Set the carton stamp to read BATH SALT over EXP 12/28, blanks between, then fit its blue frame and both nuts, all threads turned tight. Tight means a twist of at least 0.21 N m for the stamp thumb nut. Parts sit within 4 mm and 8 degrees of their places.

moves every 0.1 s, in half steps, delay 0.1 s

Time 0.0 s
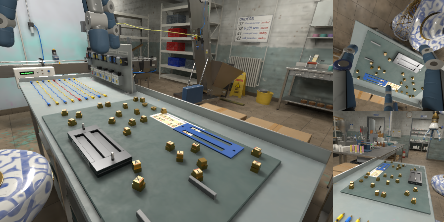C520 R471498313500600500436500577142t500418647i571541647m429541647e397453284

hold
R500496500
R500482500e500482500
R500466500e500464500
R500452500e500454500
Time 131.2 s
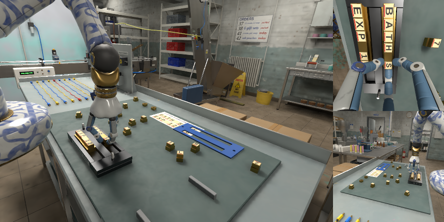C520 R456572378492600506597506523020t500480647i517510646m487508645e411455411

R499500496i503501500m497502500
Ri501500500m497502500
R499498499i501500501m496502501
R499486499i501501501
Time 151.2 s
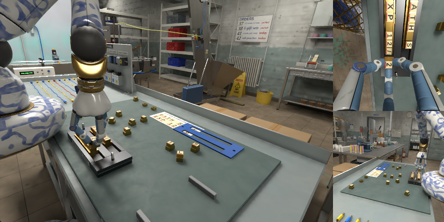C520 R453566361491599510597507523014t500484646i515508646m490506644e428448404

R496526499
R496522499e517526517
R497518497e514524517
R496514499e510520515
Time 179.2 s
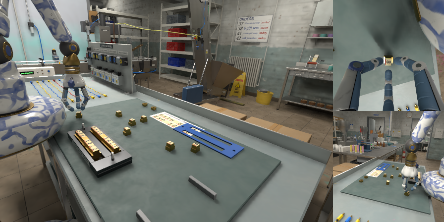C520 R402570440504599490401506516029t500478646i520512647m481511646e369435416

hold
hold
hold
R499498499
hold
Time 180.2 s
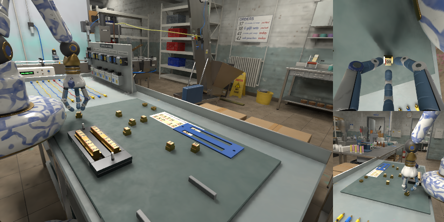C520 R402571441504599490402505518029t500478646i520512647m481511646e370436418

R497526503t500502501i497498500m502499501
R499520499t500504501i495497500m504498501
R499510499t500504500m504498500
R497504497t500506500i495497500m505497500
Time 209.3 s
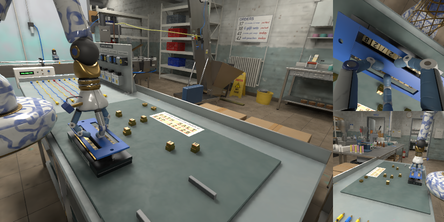C520 R448569376506599492432510573029t500481630i522509632m478509632e405434391

R499512499
R497510497
R497508497
hold
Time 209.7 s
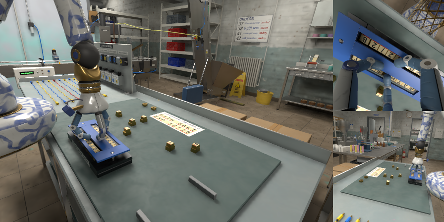C520 R448571376506599492432510573029t500481630i522509632m478509632e408435389

hold
hold
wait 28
R500504497m508499496
Rt500497501i495500498m504501498
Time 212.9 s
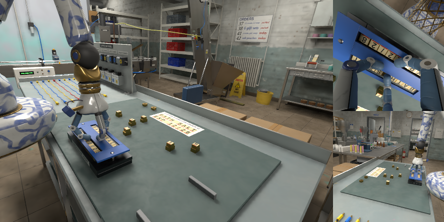C520 R448572376506599492432510573029t500481630i522509632m478509632e408435389

Rt500492502i501504500m499504500
R497500497t500490502i504505500m496505500
Ri504506500m496505500
R497500497i503503500
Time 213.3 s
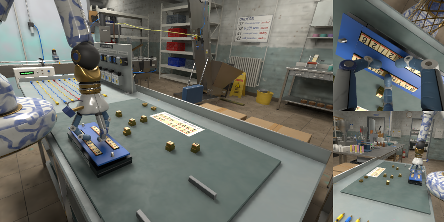C520 R448572376506599492432510573039t500472632i524513632m476513632e408435389

R497492497
R497482497
R497474497
R499470499
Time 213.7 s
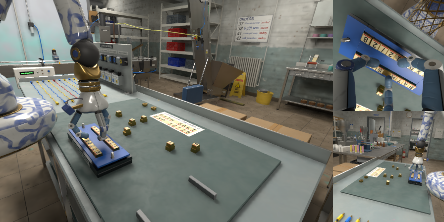C520 R448569376506599492432510573044t500470633i526515633m474515633e404433389

R499476499
R499486499
hold
hold
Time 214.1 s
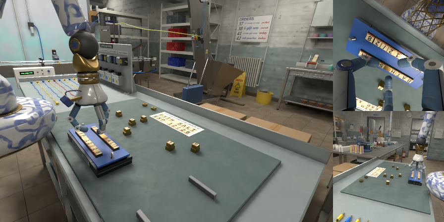C520 R448564376506599492432510573044t500470633i526515633m474515633e401431389

R499500496
hold
hold
Rt500494506i506503506m495503506
Rt500478514i519511514m481511514
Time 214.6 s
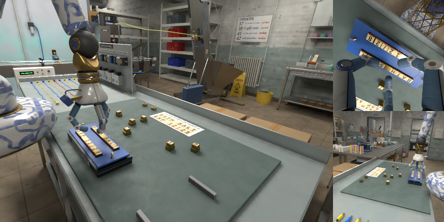C520 R448564376506599492432510573047t500469634i527516634m473516634e401431389

Rt500466514i530517514m470517514
Rt500459507i534520508m466520508
Ri524514502
Rt500482498i517509498m484509498
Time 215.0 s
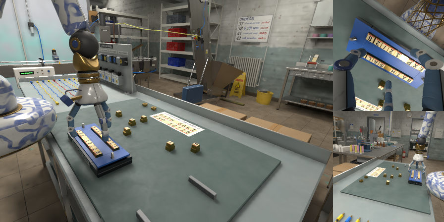C520 R448564376506599492432510573131t500425648i563537648m437537648e401431389

hold
Ri504502499
Rm498501500
hold
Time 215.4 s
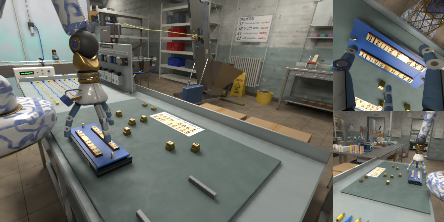C520 R448564376506599492432510573142t500418647i571541646m429541646e401431389

R500502500t500506500i497499500m503498500
R503502511500498500500t500511500i492496500m509495500
R509500525t500512500i490494500m510494500
R518500551501496501500t500510500i490494500m510494500
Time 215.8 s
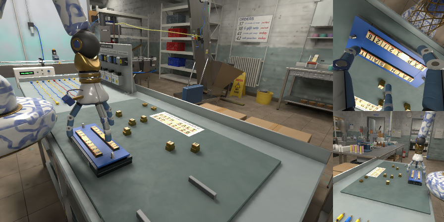C520 R449564379506599492431510572129t500428647i563537647m437536647e401432390

R528500575503492503500t500507500i490494500m510494500
R538502596503490503500t500505500i490495500m510494500e521534570
R541502610503490503500t500504500i490495500m510495500e519540578
R544500615504490501500t500505500i490494500m510495500e521544576
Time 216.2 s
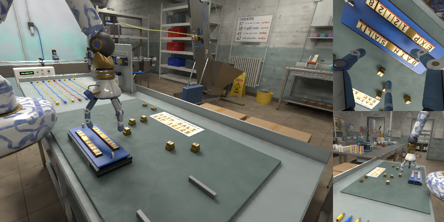C520 R457564398504600493427508568106t500436647i551530647m449530647e402436400

R544500615504490501500t500507500i490494500m510494500
R544500615504490501500t500508500i490494500m510494500
R544500618504488501500t500509500i490494500m510494500
R545500617504488501500t500509500i490494500m510494500
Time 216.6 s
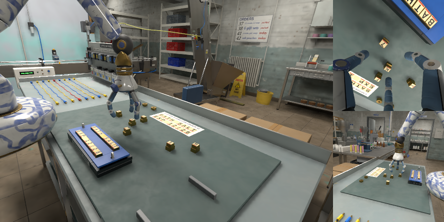C520 R465564419503600495423505563084t500444647i541524647m459524647e403441409

R545500617504490501500t500508500i489494500m511494500
R544504615504490501500t500509500i489494500m511494500e538578562
R544508615504488501500t500512500i495497500m505497500e542588560
R545516617506488500500t500512500i495497500m505497500e547598555
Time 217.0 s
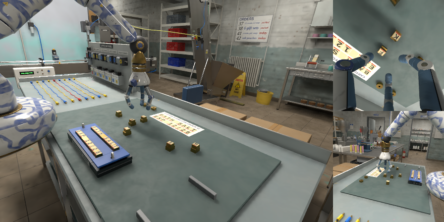C520 R474565444501600497418503557058t500455647i529517647m471517647e408451419

R547522613506490500500t500513500
R541524601506490500500t500502499i495497499m505497499
R534524586503492500500t500505498i491495497m508495497
R523518559503494500500t500501500i499499500m500499500
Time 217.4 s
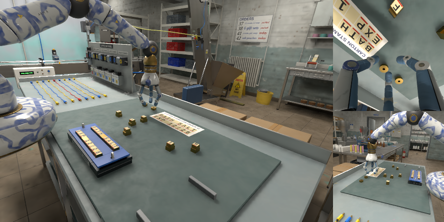C520 R483569470500600498413500550041t500467646i523513646m477513646e417472429

R512512534t500505499i498498499m502498499
R506504511t500507499i495497498m505497498
R500502500t500499501i503502501m498502501
Rt500500501m496503501
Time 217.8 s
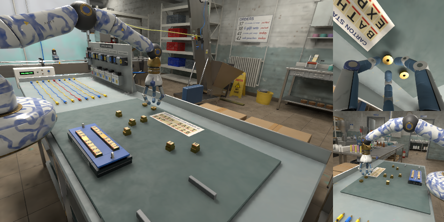C520 R486571475499600499413500549032t500472646i519511645m480511645e419477430

hold
hold
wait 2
R499498496
hold
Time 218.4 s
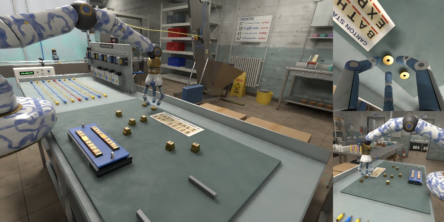C520 R486571475500600500413500549041t500471646i525514647m475514646e420477430

hold
hold
R494514497
R494528497501502499500
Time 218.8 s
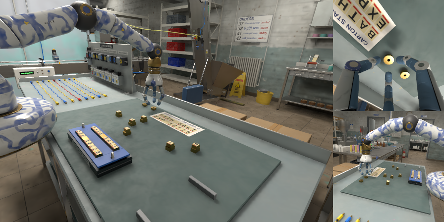C520 R486572475500600500413500549041t500471646i525514647m475514646e420478430

R494532497
R494528497t500502500i497498500m501499500
R497518497t500508500i493496500m506496500
R497512497t500512500i489494500m509494500
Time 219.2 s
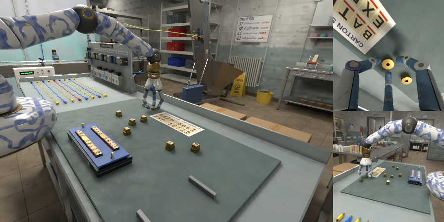C520 R485577475500600500413500550039t500473646i523514647m476514646e420480431

Rt500510500i495497500m510494500
Rt500499500m504498500
Rt500503499i496497498m502499499
Rt500507497i489493495m507496496
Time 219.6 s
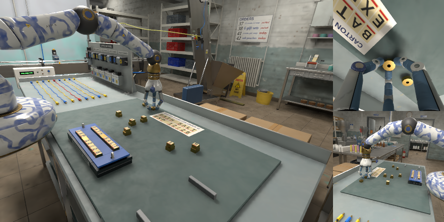C520 R486578475500600500413500550026t500479647i518511647m482510647e420481431

R497498494t500513495i485492493m511494494
R497484494i484491492m513493493
R496466493t500512495
R494442486i485490492
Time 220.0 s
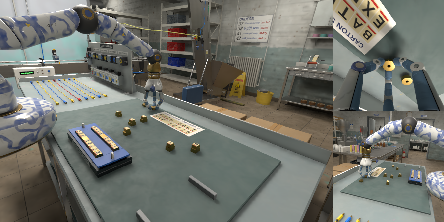C520 R486575475500600500413500550023t500481647i517511647m483509646e420479431

R494428475500498500500e501488493
R489442448500494500500
R485466421500490500500
R482486393500486500500
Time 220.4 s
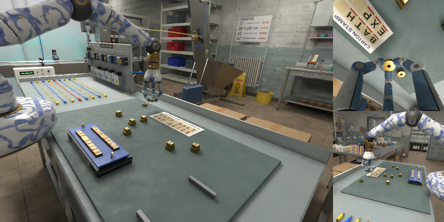C520 R484564466500600501411500546023t500481647i517511647m483509646e416466426

R480496377500484500500
R477500369500484500500
R477502369497484500500
R477500369497484500500e511476460
